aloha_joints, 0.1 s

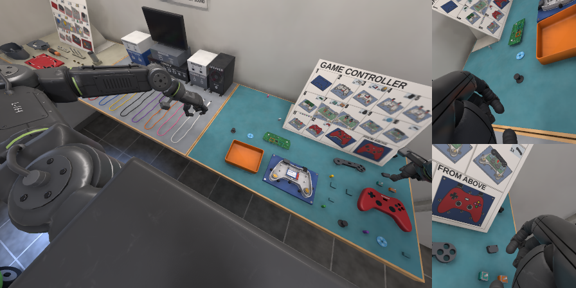R joints 87 70 -104 98 50 -61 77, 550 -418 101, -1 1 -100, 84 -54 -1, 22, tips 13 15 91, 14 64 92, 5 37 63, -8 34 56, -17 33 50. L joints 97 85 -111 118 99 -42 -25, 432 299 123, 0 0 -100, -64 77 0, 12, tips 14 -22 90, 14 -57 92, 6 -37 63, -9 -34 56, -18 -33 50. Torso joints 764. Base. Head 29 59. Camera 113 33 569, 45 25 -85, 48 -88 0
[1.684, 1.484, -1.939, 2.056, 1.721, -0.730, -0.436, 0.15, 0.014, -0.022, 0.090, 0.014, -0.057, 0.092, 0.006, -0.037, 0.063, -0.009, -0.034, 0.056, -0.018, -0.033, 0.050, 1.521, 1.218, -1.807, 1.716, 0.867, -1.058, 1.340, 0.28, 0.013, 0.015, 0.091, 0.014, 0.064, 0.092, 0.005, 0.037, 0.063, -0.008, 0.034, 0.056, -0.017, 0.033, 0.050, 0.764, 0.000, 0.000, 0.000, 0.502, 1.024]

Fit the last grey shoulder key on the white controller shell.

[1.684, 1.484, -1.939, 2.055, 1.722, -0.729, -0.437, 0.15, 0.014, -0.022, 0.090, 0.015, -0.057, 0.091, 0.006, -0.037, 0.062, -0.009, -0.034, 0.056, -0.018, -0.033, 0.050, 1.486, 1.047, -1.776, 1.454, 0.886, -1.235, 1.596, 0.28, 0.013, 0.015, 0.091, 0.013, 0.064, 0.091, 0.005, 0.037, 0.063, -0.008, 0.034, 0.056, -0.017, 0.033, 0.049, 0.764, 0.000, 0.000, 0.000, 0.502, 1.023]
